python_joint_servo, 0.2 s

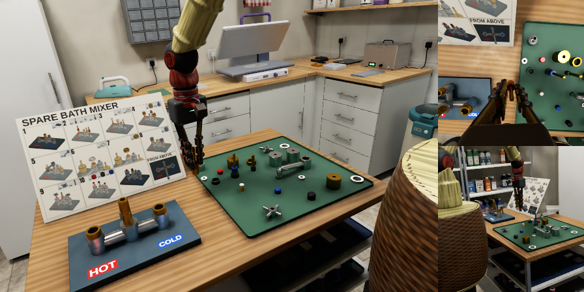R joints -22 36 22 84 -1 37 23, 621 240 123, 0 -1 -100, -1 -100 1, 18. Torso joints 371. Base. Camera -20 533 486, 78 -46 -42, -54 -84 -7
arm.servo_j([-0.387, 0.626, 0.391, 1.462, -0.010, 0.654, 0.403])
arm.gripper.move(0.018)
torso.move(0.371)
base.move(0.000, 0.000, 0.000)

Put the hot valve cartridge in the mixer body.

arm.servo_j([-0.468, 0.617, 0.372, 1.444, -0.010, 0.706, 0.496])
arm.gripper.move(0.008)
